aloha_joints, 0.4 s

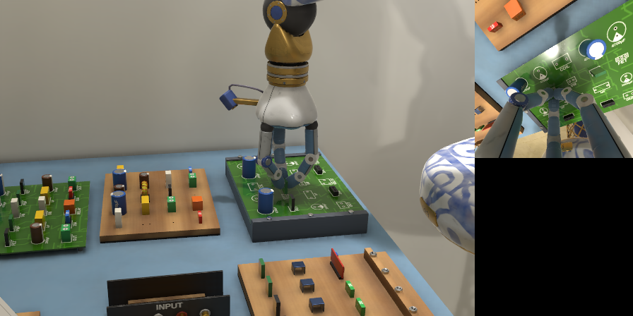R joints -34 31 -47 124 39 41 105, 431 -31 57, 0 4 -100, -83 -56 -3, 0, tips 0 -9 146, 6 4 146, -7 4 146. Torso joints 480. Base. Camera 604 848 455, -11 -92 -38, -99 11 1
[-0.589, 0.536, -0.828, 2.161, 0.676, 0.722, 1.839, 0.00, 0.000, -0.009, 0.146, 0.006, 0.004, 0.146, -0.007, 0.004, 0.146, 0.480, 0.000, 0.000, 0.000]

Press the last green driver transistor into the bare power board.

[-0.574, 0.550, -0.810, 2.162, 0.693, 0.709, 1.824, 0.02, 0.000, 0.005, 0.138, -0.010, -0.005, 0.135, 0.009, -0.008, 0.134, 0.480, 0.000, 0.000, 0.000]
